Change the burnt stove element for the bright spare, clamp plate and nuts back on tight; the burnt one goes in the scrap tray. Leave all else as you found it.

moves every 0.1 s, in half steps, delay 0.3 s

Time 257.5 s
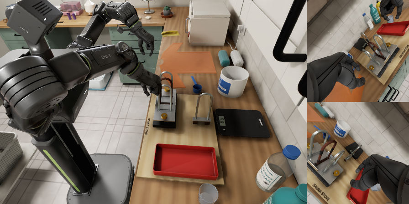C543 R496622387500600500600500498016t513519605i513559605m505537562r492534555l482533550e443554321 L492615452499600500406499535004t513473602i514450603m505463561r492466554l482467549e429581522

R529584522502512500500 L568600470500476496500
R523576523500508498500 L562598470500478496500
R517566523500504498500e546546535 L544590467500484498500e572528460
R509560523e545554521 L528582466500488498500
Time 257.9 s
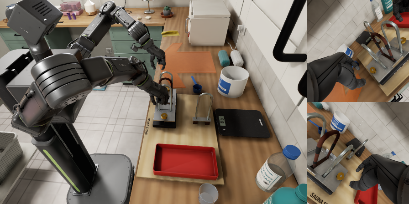C543 R503638391499600500599501490018t513518605i513561606m505537563r492534556l482533550e452559330 L505633447499600500402499520018t513482604i513440605m505463562r492466556l482467550e441580516

R507550522e543560510 L514570467
R505542518e538558504 L504556470
R503526512e524540501 L499534478
Re512522499 L497516488
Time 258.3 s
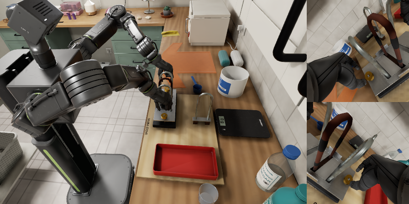C543 R506649395500600500599500488018t513518605i513561606m505537563r492534556l482533550e460567335 L511648442499600500401499512018t513482605i513440605m505463562r492466556l482467550e452585509

hold
hold
hold
hold
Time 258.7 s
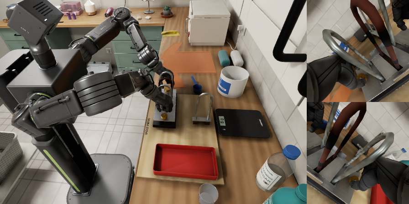C543 R506652397500600500599500488018t513518605i513561606m505537563r492534556l482533550e463572335 L511652439500600500401500512018t513482605i513440605m505463562r492466556l482467550e455586507

hold
L500498500
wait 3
L498500498
R498502498 L498502496
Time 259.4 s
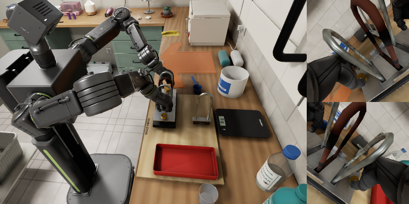C543 R506652397500600500599500488018t513518605i513561606m505537563r492534556l482533550e463572335 L512652439500600500401500512018t513482605i513440605m505463562r492466556l482467550e455586507

R498504500 L496504494
R498508502500502500500 L496506494
R498508502 L496506494
R496510500 L498508496
R498510498e510518495 L498510496
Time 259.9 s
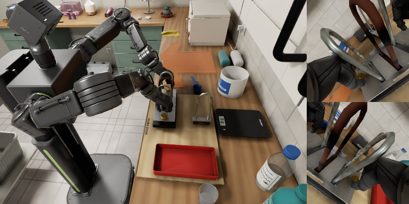C543 R506653397500600500599500488018t513518605i513561606m505537563r492534556l482533550e463573335 L511653439500600500401500512018t513482605i513440605m505463562r492466556l482467550e456586507

R498512498e512526491 L498512498
R498512498e511528489 L498514498
R498514498e510524493 L498514498
R498514498 L498512498
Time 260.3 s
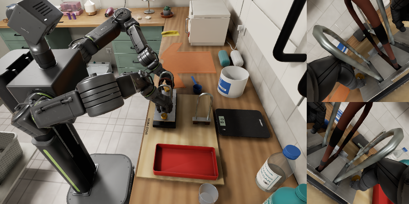C543 R506655397500600500599500487018t513518605i513561606m505537563r492534556l482533550e465575335 L511655439500600500401500512018t513482605i513440605m505463562r492466556l482467550e456587506

R498514498 L496512498
R498514498 L496514498
R498512498 L498514498
R498512498 L498514498
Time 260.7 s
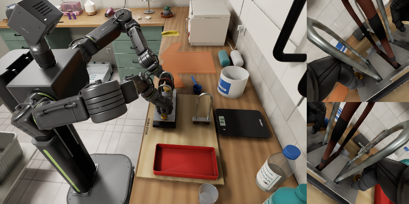C543 R506658397500600500599500487018t513518605i513561606m505537563r492534556l482533550e466578335 L511658438500600500401500512018t513482605i513440605m505463562r492466556l482467550e457588506

R498498498 L498498498
hold
hold
Ri500499500
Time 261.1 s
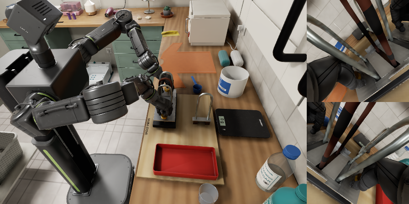C543 R506659397500600500599500487018t513519605i513562606m505537563r492534556l482533550e467579335 L511659438500600500401500512018t513482604i513439605m505463562r492466556l482467550e457589506

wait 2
R496494498 L498494502
R500490498502498500500 L494490502
R516490501 L478490497
R530494502 L464494494
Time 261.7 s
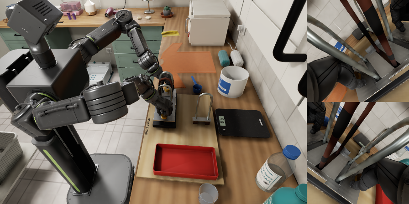C543 R506659397500600500599500487018t513518605i513560606m505537563r492534556l482533550e466579334 L511659438500600500401500512018t513482605i513440605m505463562r492466556l482467550e457589506

R521498485 L473496512
R506500462 L490498537
R505498442e485496455 L493500556e457526547
R506500436t493503499 L492500567e451532551
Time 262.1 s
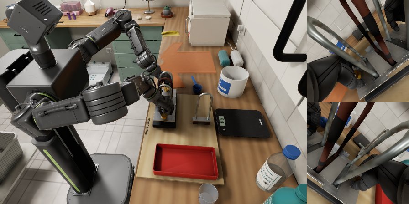C543 R510658397500600501599500488019t513518605i513560606m505537563r492534556l482533550e467580334 L508658438500600500401500512019t513482605i513439605m505463562r492466556l482467550e455589508

R469500456t489507499 L525500543i499513499e483520521
R431498484t486517499 L566498502500500500500i500514499e527500478
R437500518500500500500t489518498 L566500462i500503500
R468500544t496505500 L533500444i499499500
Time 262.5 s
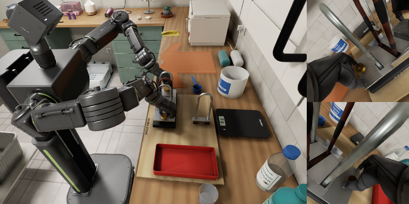C543 R510658390500600501599500488034t523503605i513560606m505537563r492534556l482533550e464579327 L507658448500600500401500512021t513482605i513434606m505463562r492466556l482467550e449593515

R482500563t500499501 L512498439
R484498569t503496501 L504498438t508494500
R520498541i502488499 L467496458t515488501
R564498500i502487499e509514512 L429496484t517480501e483496515
